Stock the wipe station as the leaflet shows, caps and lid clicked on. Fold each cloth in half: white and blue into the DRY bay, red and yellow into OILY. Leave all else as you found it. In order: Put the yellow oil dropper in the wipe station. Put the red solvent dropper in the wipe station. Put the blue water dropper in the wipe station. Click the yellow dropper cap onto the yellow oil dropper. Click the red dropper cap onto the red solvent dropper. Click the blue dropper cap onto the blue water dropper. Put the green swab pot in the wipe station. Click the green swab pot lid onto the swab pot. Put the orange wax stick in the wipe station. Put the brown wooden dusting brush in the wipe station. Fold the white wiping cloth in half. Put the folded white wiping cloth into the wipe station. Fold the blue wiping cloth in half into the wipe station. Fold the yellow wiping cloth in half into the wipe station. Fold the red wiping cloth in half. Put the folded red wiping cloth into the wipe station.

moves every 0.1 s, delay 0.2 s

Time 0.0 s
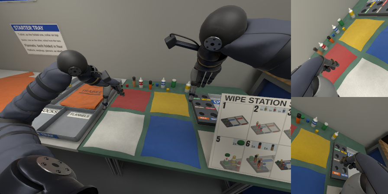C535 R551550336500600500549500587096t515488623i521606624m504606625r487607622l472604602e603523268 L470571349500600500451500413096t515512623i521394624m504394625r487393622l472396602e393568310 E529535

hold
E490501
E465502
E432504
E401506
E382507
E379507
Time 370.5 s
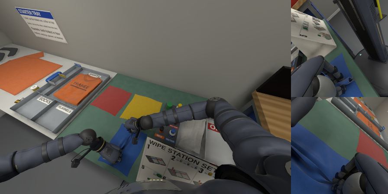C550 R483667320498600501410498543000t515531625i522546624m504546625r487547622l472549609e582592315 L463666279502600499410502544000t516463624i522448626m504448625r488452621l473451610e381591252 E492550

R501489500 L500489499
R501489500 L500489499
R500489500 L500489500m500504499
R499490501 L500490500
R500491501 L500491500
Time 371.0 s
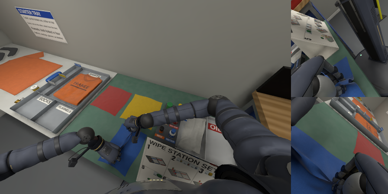C550 R483661320498600501410498543000t515531625i522546624m504546625r487547622l472549609e583589316 L463661279502600499410502544000t516463624i522448626m504448625r487452622l473451610e379589252 E492550

R500492500 L500492500t501489496i499509497m500504498
R500494500 L500493500
R500496500 L500496500m501504498
Lt501488496
hold
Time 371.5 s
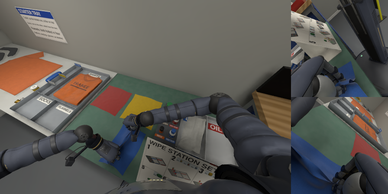C550 R483657320498600501410498543000t515531625i522546624m504546625r487547622l472549609e583587317 L463657279502600499410502544000t516463624i522448626m503449625r487452622l473451610e379587252 E492550

hold
R501497500 L500496499
R501493500 L500492499
R500489500 L500489500
R500486500 L500487500
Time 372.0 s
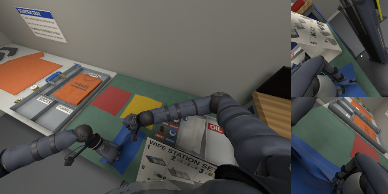C550 R483655320498600501410498543000t515531625i522546624m504546625r487547622l472549609e584586317 L463655279502600499410502544000t516463624i522448626m504449625r487452622l473451610e378587252 E492550

R500483501e501487506 L500483500
R501480501 L501480500
R502477503 L503477502
R502474505 L505475504
R503472509 L508473507
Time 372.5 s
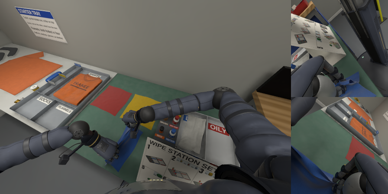C550 R483645321498600501410498543000t515531625i522546624m504546625r487547622l472549609e585580320 L464645279502600499410502544000t516463624i522448626m504449625r487452622l473451610e377583253 E492550

R505473512500499500500 L511473510500499500500
R507475516500494499500 L516475514500494500500
R508478518500489499500 L519477516500489500500
R509481520500489500500e508470503 L521480519500489500500
R509483521499490500500 L523483520500490501500
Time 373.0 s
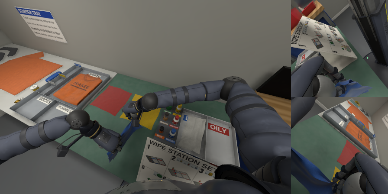C550 R486631328499600501406498535000t515531625i522546624m504546625r487547622l472549609e589567322 L471630286502600499407502536000t516463624i522448626m504449625r487453622l473451610e379582260 E492550

R509484521499491500500 L523484521500491501500
R509484522500491500500 L523485521500491500500e514500525
R510484522500491500500 L523485520500491500500
R510484522500492500500 L523485520501491500500
R510485522500492499500 L523484520501492500500
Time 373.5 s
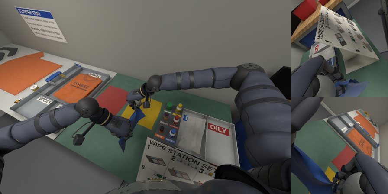C550 R491622340499600500402499518000t515532625i522546624m504546625r487547622l472549609e592556322 L483622297501600499402501518000t516462624i522448626m504449625r488453622l473451610e388584274 E492550

R509486522500491499500 L522485520500492500500
R508486521500492500500 L521486519500492500500
R508487519500493500500 L520487517501492500500
R508488517500493499500 L518488515501493500500
R507489515500493499500 L516488514500494500500
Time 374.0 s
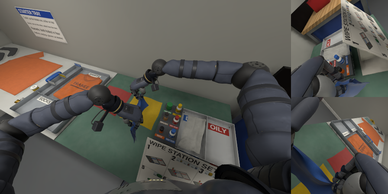C550 R496614352499600500400499503000t515532625i522547624m504546625r487547622l472549609e593555322 L495614307500600500400500503000t516462624i522448626m504449625r488453622l473451610e398583286 E492550

R506490515500494500500 L515489513500494500500
R506491514500495500500 L514491512500495500500
R505492512500495499500 L513492511500495500500
R504492511500496499500 L511492510501496500500
R504493509500497500500 L509493508501497500500
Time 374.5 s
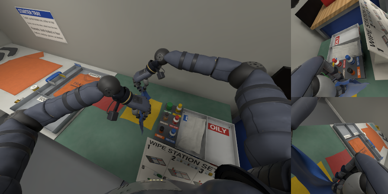C550 R500608360500600500400500492000t515532625i522547624m504546625r487547622l472549609e590555323 L503608315500600499400500492000t516462624i522448626m504449625r488453622l473451610e406581294 E492550

R504494507500497500500 L508494506500497500500
R503496507501497500500e496496502 L506495505500497500500
R502496506 L505497504500498500500
hold
hold
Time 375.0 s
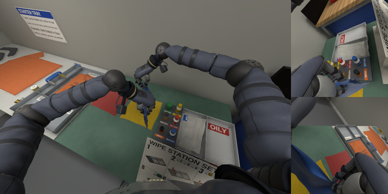C550 R501605364500600500401500487000t515532625i522547625m504546625r487547622l472549609e589554324 L507605319500600500401500487000t516462624i522448626m504449625r487452622l473451610e410579297 E492550

L500500499
hold
hold
hold
hold
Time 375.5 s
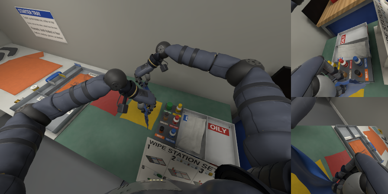C550 R502605364500600500401500487000t515532625i522547625m504546625r487547622l472549609e589554324 L508605319500600500401500487000t516462624i522448626m504449625r487452622l473451610e410579298 E492550

hold
hold
B500500498
B500500488
B500500474
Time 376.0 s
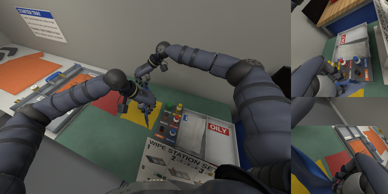C550 R502605364500600500401500487000t515532625i522547625m504546625r487547622l472549609e589554324 L508605319500600500401500487000t516462624i522448626m504449625r487452622l473451610e410579298 E492550

R502500500 B500500459
L503500499 B500500447
R503500501 B500500438
B500500432
R501499500 B500500429
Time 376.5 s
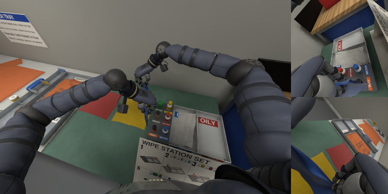C550 R502605364500600500401500487000t515532625i522547625m504546625r487547622l472549609e589554324 L508605319500600500401500487000t516462624i522448626m504449625r487452622l473451610e411579298 E492550

B500500428
B500500431
B500500437
B500500446
B500500457
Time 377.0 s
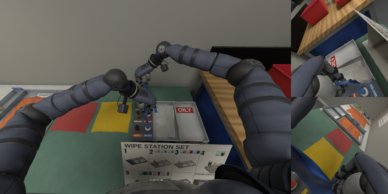C550 R502605364500600500401500487000t515532625i522547625m504546625r487547622l472549609e589554324 L508605319500600500401500487000t516462624i522448626m504449625r487452622l473451610e410579298 E492550

R498500500 B500500469
R497500500 B500500484
R497500500 L498500499
hold
hold
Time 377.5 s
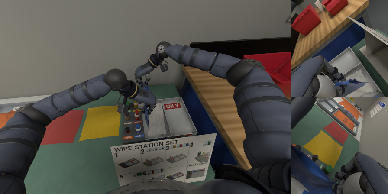C550 R501605364500600500401500487000t515532625i522547625m504546625r487547622l472549609e588554324 L508605319500600500401500487000t516462624i522448626m504449625r487452622l473451610e410579298 E492550

hold
hold
L501500500
R500500500
hold
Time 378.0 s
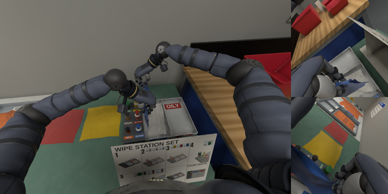C550 R501605364500600500401500487000t515532625i522547625m504546625r487547622l472549609e588554324 L508605319500600500401500487000t516462624i522448626m504449625r487452622l473451610e410579298 E492550

hold
hold
hold
hold
hold
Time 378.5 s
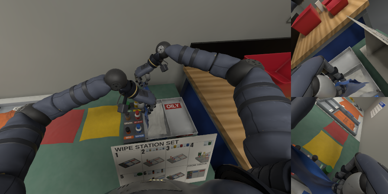C550 R502605364500600500401500487000t515532625i522547625m504546625r487547622l472549609e589554324 L508605319500600500401500487000t516462624i522448626m504449625r487452622l473451610e411579298 E492550

hold
hold
hold
hold
hold
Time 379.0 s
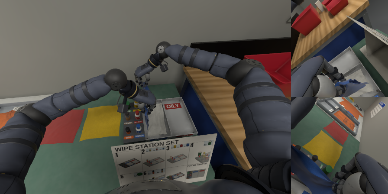C550 R502605364500600500401500487000t515532625i522547625m504546625r487547622l472549609e589554324 L508605319500600500401500487000t516462624i522448626m504449625r487452622l473451610e411579298 E492550

hold
hold
R503501500 L503501500
R507502501 L507502500
R510503501 L510503500
R513503502 L513503501
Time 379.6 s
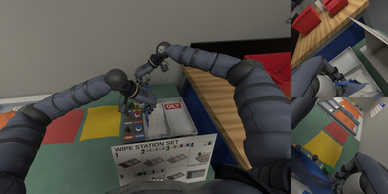C550 R503606364500600500401500487000t515532625i522547625m504546625r487547622l472549609e590554323 L509606319500600500401500487000t516462624i522448626m504449625r487452622l473451610e412579298 E492550

R515504502 L516505501
R517505502 L518506501
R521506503 L520506502
R523507503 L523506502
R524508503 L525507502
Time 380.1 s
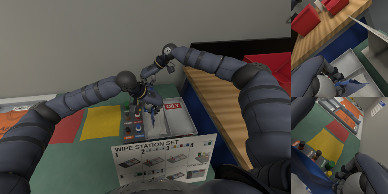C550 R512608365500600500401500487000t515532625i522547625m504546625r487547622l472549609e596556321 L518608320500600499401500487000t516462624i522448626m504449625r487452622l473451610e420581302 E492550

R524508504e513501493 L526508502
R524508504 L525509503
R523509504 L524510502
R522512503 L522512502
R520515503 L520514501
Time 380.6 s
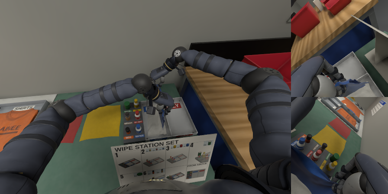C550 R525613367500600500401500487000t515532625i522547625m504546625r487547622l472549609e603558317 L531613322500600499401500487000t516462624i522448626m504449625r487452622l473451610e432583305 E492550

R516518502 L516517501
R511519502 L512519501
R507518502 L508518500
R504517501 L505517500
R502515500e499504500 L503516499
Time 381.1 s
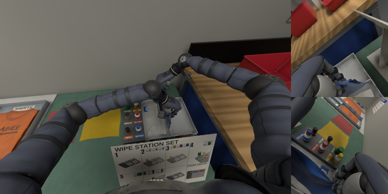C550 R533623368500600500401500487000t515532625i522547625m504546625r487547622l472549609e605563314 L539622323500600499401500487000t516462624i522448626m504449625r487452622l473451610e439587304 E492550

R501514500e498503501 L501514499
R501511501 L500512499
R500510500 L500511499
R499508500 L500509499
R499506500 L500506499
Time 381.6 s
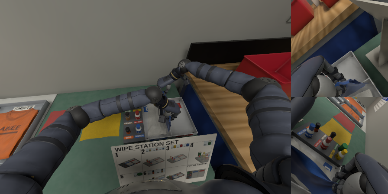C550 R534630368500600500401500487000t515532625i522547625m504546625r487547622l472549609e605566314 L540630323500600500401500487000t516462624i522448626m504449625r487452622l473451610e440591302 E492550

hold
hold
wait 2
R500503501 L500504500
R499506502 L499507501
R498509503 L498510501
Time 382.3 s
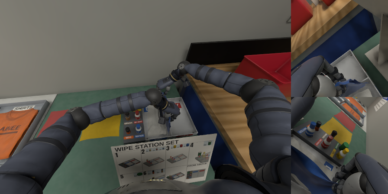C550 R534632368500600500401500487000t515532625i522547625m504546625r487547622l472549609e605567314 L540632323500600500401500487000t516462624i522448626m504449625r487452622l473451610e440592302 E492550

R497511503 L497512501
R495513501 L495514501500500502500
R492514500500500501500 L493514500500500504500
R490514500500500502500 L491514498500500504500
R490513499500500502500 L489513498499500504500
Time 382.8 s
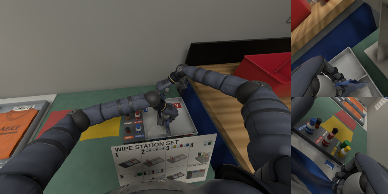C550 R532638369500600500401500487000t515532625i522547625m504546625r487547622l472549609e601571315 L538638324498600500401498487000t516462624i522448626m504449625r487452622l473451610e439594301 E492550

R489513498500500502500 L488513498499500504500
R489513499500500502500 L488513498499500505500
R489513499500500502500e491506503 L488513497500500505500
R488512499500500503500 L489513498500500505500
R489512499 L488512498499500505500
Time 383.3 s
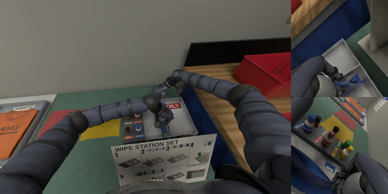C550 R526645368496600500401496487000t515532625i522547625m504546625r487547622l472549609e597575316 L532645323490599498401489487000t516462624i522448626m504449625r487452622l473451610e437595300 E492550

R489512498500500502500 L488512497499500504500
R489511499500500502500 L487512497499500504500e494499500
R489511499500500503500 L487511498499500504500
R488510499500500503500 L487510498500500505500
R489510499500500502500 L487511497500500505500
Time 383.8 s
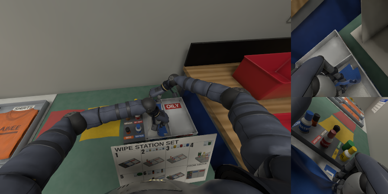C550 R519652367491600499401491487000t515532625i522547625m504546625r487547622l472549609e592580316 L525652322481598497403481487000t516462624i522448626m504449625r487452622l473451610e435595299 E492550

R488510498500500503500 L487510497499500505500
R489509499500500503500 L487510497499500505500
R489509499 L488509498499500504500
R490507499 L489508498
R492506499 L490507498500500502500
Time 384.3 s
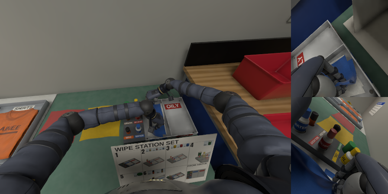C550 R513657367486599498402486487000t515532625i522547625m504546625r487547622l472549609e587585316 L518657321473596497405472487000t516462624i522448626m504449625r487452622l473451610e433595298 E492550

R492505499 L492505498
R494504500 L493504498500500501500
R496503500 L495503499500500501500
L497502499
hold
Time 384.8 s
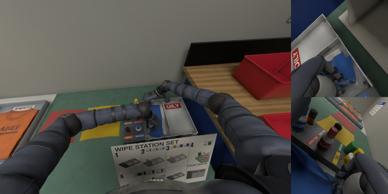C550 R509661366486599498402486487000t515532625i522547625m504546625r487547622l472549609e584587317 L513661321470595496405470488000t516462624i522448626m504449625r487452622l473451610e430596297 E492550

hold
hold
R502497501 L502497500
R503493501 L505493500500500498500
R505490502500500499500e505490503 L507490501500500497500
R507488502 L508488501500500496500
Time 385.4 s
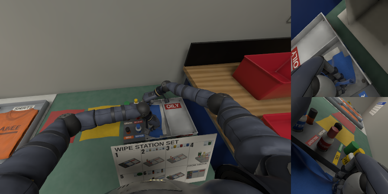C550 R509660366486599498402486487000t515532625i522547625m504546625r487547622l472549609e585587316 L513660321470595496405470488000t516462624i522448626m504449625r487452622l473451610e430595297 E492550

R508485503500500498500 L510485501501500496500
R509483503 L511483502501499495500
R510481503500499498500 L512481502500499495500
R512480502501500498500 L513481502500500495500
R512479502501500497500 L514480502501500494500
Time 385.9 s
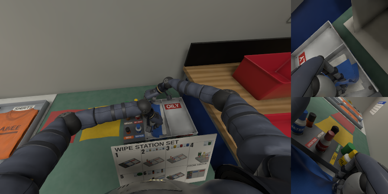C550 R513653367489599498401489487000t515532625i522547625m504546625r487547622l472549609e589581318 L518653322477597497404477487000t516462624i522448626m504449625r487452622l473451610e431594299 E492550

R513478502500500497500 L514480501501500494500
R513479502500500497500 L514481501501500494500
R513480502500500497500e510484501 L514482501501500494500
R514481502500500497500e510485500 L516484502501500494500
R516483503500500497500e510488498 L517486502501500495500
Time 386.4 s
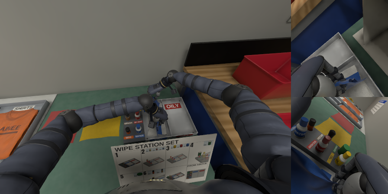C550 R519642368494600499401494487000t515532625i522547625m504546625r487547622l472549609e596573318 L526643323488599499402488487000t516462624i522448626m504449625r487452622l473451610e433593300 E492550

R517487502e509491498 L518490502500500496500
R517490502500499498500e508492498 L518492502500500496500
R515493502e507493498 L516495502501500497500
R513495502500500498500 L514497502501500497500
R511496502 L512499502
